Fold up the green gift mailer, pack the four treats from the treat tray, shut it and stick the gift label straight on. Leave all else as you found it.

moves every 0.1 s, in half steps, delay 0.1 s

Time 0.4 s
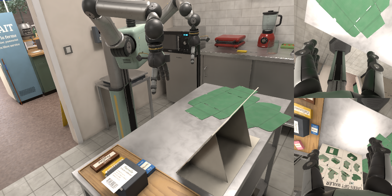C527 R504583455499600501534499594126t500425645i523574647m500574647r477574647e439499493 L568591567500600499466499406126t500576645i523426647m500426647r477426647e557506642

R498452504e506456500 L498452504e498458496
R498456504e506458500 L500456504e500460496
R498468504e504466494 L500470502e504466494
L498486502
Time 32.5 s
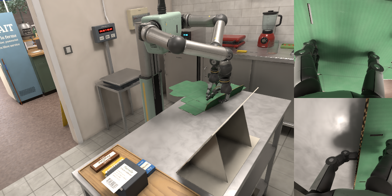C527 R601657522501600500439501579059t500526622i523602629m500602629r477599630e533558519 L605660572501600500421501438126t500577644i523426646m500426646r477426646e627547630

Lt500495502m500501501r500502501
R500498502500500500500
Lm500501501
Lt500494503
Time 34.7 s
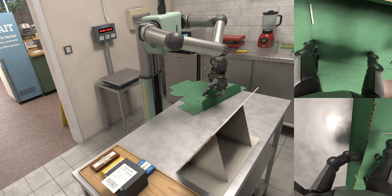C527 R600650526500600500436500577055t500530616i523602629m500602629r477599630e534549519 L605660572500600500422500438126t500576645i523426646m500426646r477425647e628548630

R526456470e520468510 Lr500504501
R514474484 Lm500502501
R506490496
Lm500503502r500505502
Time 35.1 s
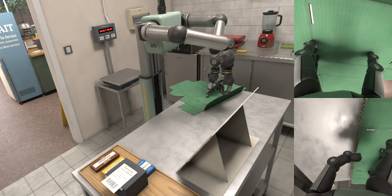C527 R604643520500600500436500577055t500530616i523602629m500602629r477599630e536544520 L605660572500600500422500438126t500576645i523426646m500426646r477425646e627548630

hold
Li500502502
hold
R502500504
R504500504
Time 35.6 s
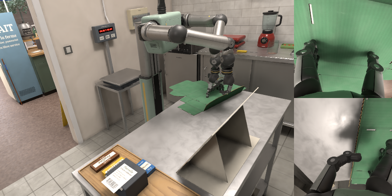C527 R604643520500600500436500577055t500530616i523602629m500602629r477599630e536544520 L605660572500600500422500438126t500576645i523426647m500426647r477426646e627548630

hold
Lm500503501
Li500503500
hold
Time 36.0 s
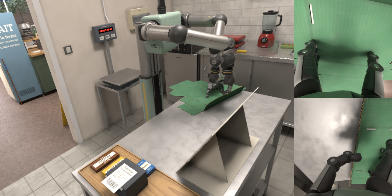C527 R605643520500600500436500577055t500530616i523602629m500602629r477599630e537544521 L605660572500600500422500438126t500576645i523426647m500426647r477426647e627548630

R500494500 L504508506
R500480500e506480502 L504494504e500492500
R500462502e506462504 L504474504e498474498
R500448504e506452504 L500456506i500501500m500501500r500501500e498458498
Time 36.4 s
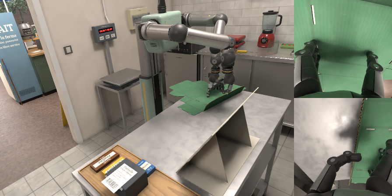C527 R605639520500600500436500577055t500530616i523602629m500602629r477599630e537540520 L606657571500600500422500437125t500571647i523428647m500428648r477430648e628545630

R496444506e506452502 L496444506t500503499i500498500m500498499r500497499e500450500
R496444504e506454504 L498444506t500506498e500452500
R498454504e508458504 L500454504r500497499e498458498
R500468502e510466506 L500468502e496468496
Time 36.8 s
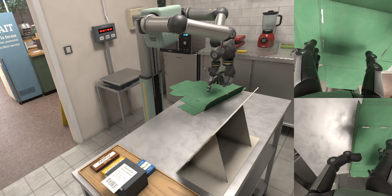C527 R605628520500600500436500577055t500530616i523602629m500602629r477599630e536529520 L606646572500600500422500437126t500574646i523426647m500427647r477427647e628534630

R500486502 L500486502
R500496502
hold
hold
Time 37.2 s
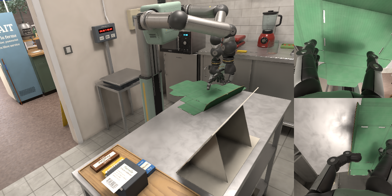C527 R605626520500600500436500577055t500530616i523602629m500602629r477599630e536527520 L606645572500600500422500437126t500575645i523426647m500426647r477426647e627532630

hold
hold
B497503492
B493508477
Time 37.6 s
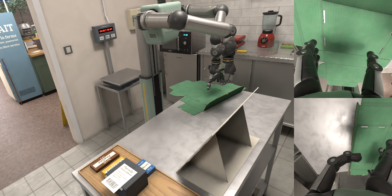C527 R604626520500600500437500578055t500530616i523602629m500602629r477599630e535527521 L606645571500600500422500437126t500576645i523426647m500426647r477426647e627532629

B488513459
B483518446
B480521439
B480523434
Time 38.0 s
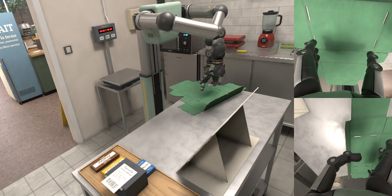C527 R582626518500600500449500586055t500530616i523602629m500602629r477599630e514527529 L591644569500600500414500450126t500576645i523426647m500426647r477426647e622532623

B481521437
B483518445
R504502500 B487514457
B492509473
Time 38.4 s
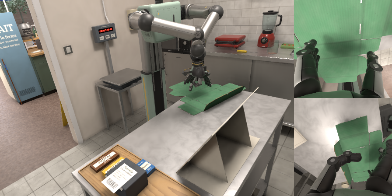C527 R558626520500600500464500593055t500530616i523602629m500602629r477599630e493527542 L576644569500600500406500465126t500576645i523426647m500426647r477426647e614532616

hold
hold
hold
hold
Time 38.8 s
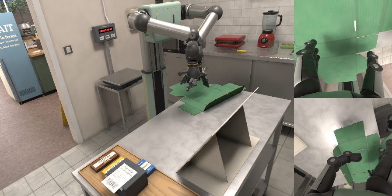C527 R556626520500600500466500594055t500530616i523602629m500602629r477599630e491527543 L574645568500600500406500466126t500576645i523426647m500426647r477426647e613532616

hold
hold
hold
hold
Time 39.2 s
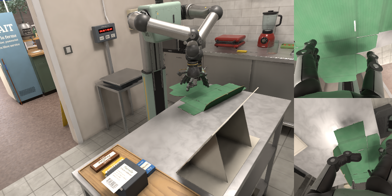C527 R555626520500600500466500594055t500530616i523602629m500602629r477599630e491527543 L574644568500600500406500466126t500576645i523426647m500426647r477426647e614532616

hold
R486506520500484500500t500483516i500462517m500463517r500458516 L516504502502496502500
R472512540500468500500t500449530i500454517m500454518r500461516 L532506502504494502500
R466514548500462500500t500413527i500464513m500464513r500470512 L540508502506492502500
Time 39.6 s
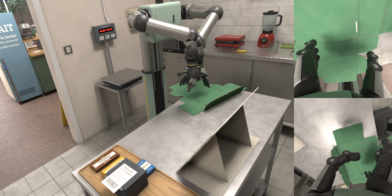C527 R553628524500600500455500590041t500517629i523574643m500575643r477572644e487527543 L577645568500600502407500464126t500576645i523426647m500426647r477426647e615532616

R466514548500462500500t500424517i500489503m500488504 L540508500506492504500
R466516546500462500500t500442504i500504501m500503501r500502501 L540510500506492504500
R468516546500462500500t500464496i500509500m500508500r500507500 L540510500504492504500
R468516546500462500500t500479497i500510500m500510500r500510500 L538508500504492502500
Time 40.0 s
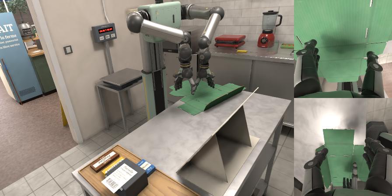C527 R546631532500600500434500575104t500444649i523565646m500565647r477565647e481527542 L585647568497600506409500459126t500576645i523426647m500426647r477426647e617534618

R466516546500462500500t500484496i500511498m500511498r500511498 L538508502506492502500
R466516546500464500500t500486495i500511496m500511496r500510496 L540508502506492504500
R466516546500464500500t500485493i500511495m500510495r500510495 L540508500504492504500
R466516546500462502500t500484492i500511493m500511493r500511493e484502500 L540510500504492502500
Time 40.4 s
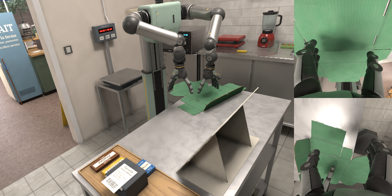C527 R538635543501600500414500551126t500423643i523579643m500579643r477579644e473528542 L594650567494599510412499453126t500576645i523426647m500426647r477426647e619536619

R468516546500462502500t500485491i500512492m500512492r500512492e488500500 L538510502506492502500
R468516544500462500500t500486490i500512492m500512492r500513492e484500500 L538508500506492502500
R466516546500462500500t500487489i500513492m500513492r500513492 L540508500506492504500
R468516546500462500500t500487489i500513492m500513492r500513492 L538510500506492504500
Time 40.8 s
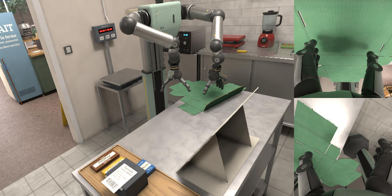C527 R531639552500600500403500524126t500407633i523594634m500593634r477594634e469528542 L603652566491599514415499448126t500576645i523426647m500426647r477426647e618539619

R466518546500462500500 L538510502504492502500
R468516546500462500500 L534508500504494502500
R466516548500462500500i500501499r500501499 L526510502504496502500
R466516546500462500500 L512510502e484528498
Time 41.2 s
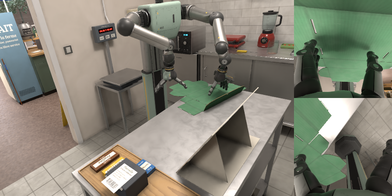C527 R524643561500600500400500496126t500398626i523603629m500603629r477603629e465530543 L610655566488598517417500444126t500576645i523426647m500426647r477426647e615543618

R466516546500464500500 L504508504e490526498
R466516546500464502500e478528502 L500510506
R468514546500462500500 L502510504
R466516546500462500500 L500510504
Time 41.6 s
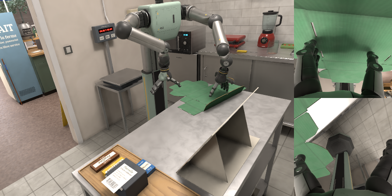C527 R517647571500600501405500468126t500398625i523602629m500603629r477602629e461535544 L610657566488598517417500444126t500576645i523426647m500426647r477426647e614547618

R466518546498464500500e486526506 L500510504
R468524550498468500500e482540508 L500510504
R470530556500472500500 L500510504
R471548566500484500500 L500514504i500501500
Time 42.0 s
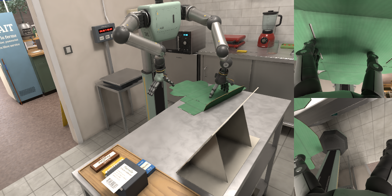C527 R510651580500600500415500448126t500398625i523602629m500603629r477602629e458540545 L610659566489598518417501444126t500576645i523425646m500426647r477426647e613548618

R475558570e500570516 L502516506i500502500
R486538544e494554516 Li500504501
R498512516e494518506 L504514506
Re498502502 Li500505502
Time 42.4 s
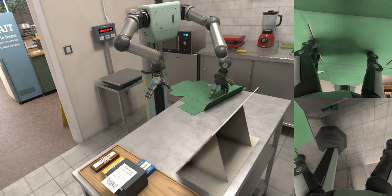C527 R505661591500600500417500444126t500398625i523602629m500603629r477602629e457552547 L610659566490598518417502444126t500576645i523423645m500426647r477426647e611549617

Li500506503
hold
Lt500499500i500507503
Li500508503
hold
Li500509504
hold
Li500510504
Lt500498501
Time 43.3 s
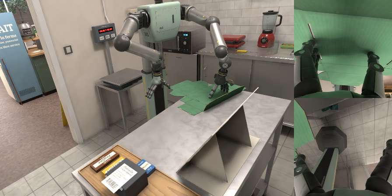C527 R506661591501600500417500444126t500398625i523602629m500603629r477602629e457552547 L610659566491598518417502444126t500577644i523423646m500426647r477426647e611549617

Li500511504
R502502502
R502524502 Lt500497501i500512504
R502548502500500502500
R504560502 Li500512505
R508556504 Lt500496502i500513505
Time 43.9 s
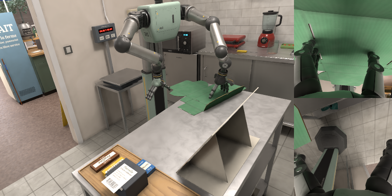C527 R506666591500600500417500444126t500398625i523602629m500603629r477602629e458555548 L610659566491598518417502444126t500577644i523424646m500426647r477426647e611549617

R522538516
R540518528 L504514506498500506500i500514505
R546500534 Lt500496502
R542488530 Li500515505
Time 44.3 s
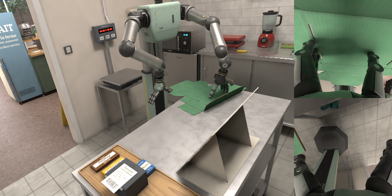C527 R511675595500600500417500444126t500398625i523602629m500603629r477602629e468564549 L610659566491598518417502444126t500576645i523424646m500426647r477426647e611549617

R524468520 L502514506t500496502
R508446508 Li500515505
R504424500 Lt500495502i500515505
R508412494t500500499e506446478 Li500516505
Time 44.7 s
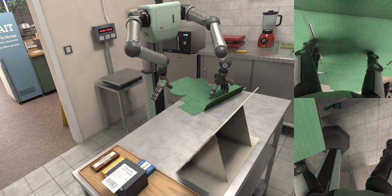C527 R515666598500600500417500444126t500398625i523602629m500603629r477602629e472560547 L610659566491598518417503444126t500577645i523424646m500426647r477426647e611549617

R514404488500500500500e512434478
R518400482 Lt500495502
R524400472t500498498 Li500517505
R530404464e508402482
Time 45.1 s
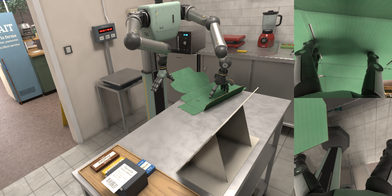C527 R517648595500600500417500444126t500399626i523602629m500603629r477602629e473549544 L610659566491598518417502444126t500576645i523424646m500426647r477426647e611549617

R536408456502500500500t500497498e500398488 Lt500494502
R542412448t500497498e494408496 Li500518506
R544422442e494414502
R547428436e498418506
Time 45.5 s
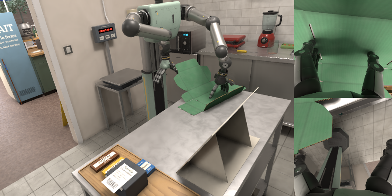C527 R525627584500600500417500444126t500397625i523602629m500603629r477602629e473525542 L610659566491598517417502444126t500576645i523424646m500426647r477426647e611549617

R553438430 Li500519506
R555446426
R555454422500500500500e514454508 Li500519506
R557464420e528450510 Li500520506
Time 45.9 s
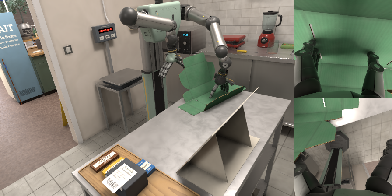C527 R535614568500600500417500444126t500397625i523602629m500603629r477602629e474513544 L610659566491598517418502443126t500576645i523425646m500426647r477426647e611549617

R561474417t500500499e534472506
R561484417
R559494415 Li500520506
R551500424498500500500
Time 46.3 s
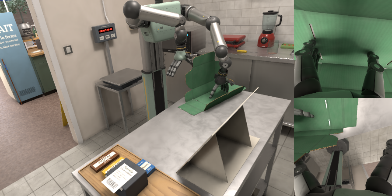C527 R548609550500600501417501444126t500398625i523602629m500603629r477602629e482510544 L610659566491598517418503443126t500576645i523425646m500426647r477426647e611549617

R520500474
R482498530 Li500521506
R455502566t500497497 Lt500494503
R445508580
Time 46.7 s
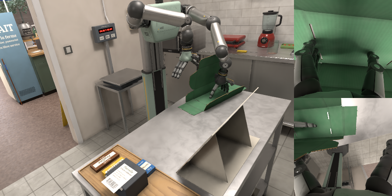C527 R549609548500600500418500443126t500399625i523602629m500603629r477602629e480510544 L610659566491598517418503443126t500576645i523425646m500426647r477426647e611549617

R443516584e466504498 L498512506
R443522582 Li500521506
R443530578t500496496 L498514506
R439540575
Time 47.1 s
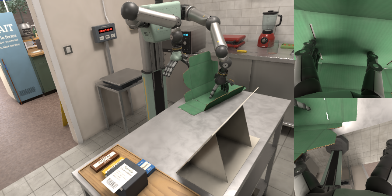C527 R536613566500600499418500443126t500399626i523602629m500603629r477602629e473512544 L610659566491598517418502443126t500575645i523425646m500426647r477426647e611549617

R439548567t500495496 Lt500495502
R434554557t500496497 Li500522506
R426558539t500498498
R424556523t500500499 L498516506
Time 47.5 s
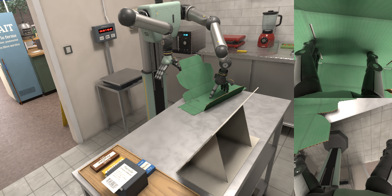C527 R522624578500600499418500443126t500397625i523602629m500603629r477602629e467522543 L610659566491598517418502443126t500575645i523425646m500426647r477426647e611549617

R452534510 Lt500495501
L498514506
R502500502
R504498502
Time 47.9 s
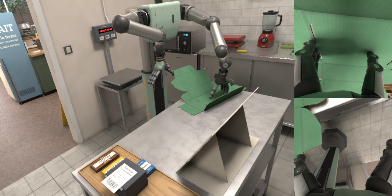C527 R513630580500600500418500443126t500399625i523602629m500603629r477602629e461525543 L610659566491598517418502443126t500575645i523425646m500426647r477426647e611549617

R502502494 L498516506
R502518458 Li500522506
R501536422 L498514506t500495502
R501542404
